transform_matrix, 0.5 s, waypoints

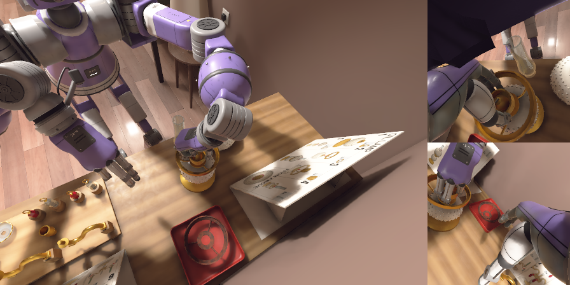R 499 -107 233, 0 0 -100, 97 24 0, 96, tips 16 -14 123, 24 107 124, 6 107 125, -10 40 70. L 566 83 162, 15 8 -99, 85 50 17, 43, tips 16 -17 124, 24 -75 125, 6 -75 125, -10 -43 56. Camera 778 -81 672, -36 38 -85, 65 76 7
right matrix: -0.240 0.971 -0.001 0.499 0.971 0.240 0.003 -0.107 0.003 0.000 -1.000 0.233; gripper: 0.096; thumb: 0.016 -0.014 0.123; index: 0.024 0.107 0.124; middle: 0.006 0.107 0.125; ring: -0.010 0.040 0.070
left matrix: -0.510 0.847 0.149 0.566 0.860 0.504 0.079 0.083 -0.008 0.168 -0.986 0.162; gripper: 0.043; thumb: 0.016 -0.017 0.124; index: 0.024 -0.075 0.125; middle: 0.006 -0.075 0.125; ring: -0.010 -0.043 0.056

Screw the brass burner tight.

right gripper: 0.078; thumb: 0.015 0.000 0.124; index: 0.024 0.090 0.126; middle: 0.006 0.093 0.125; ring: -0.010 0.040 0.066
left matrix: -0.505 0.850 0.150 0.566 0.863 0.498 0.080 0.083 -0.007 0.170 -0.985 0.163; thumb: 0.016 -0.016 0.124; index: 0.024 -0.076 0.125; middle: 0.006 -0.076 0.125
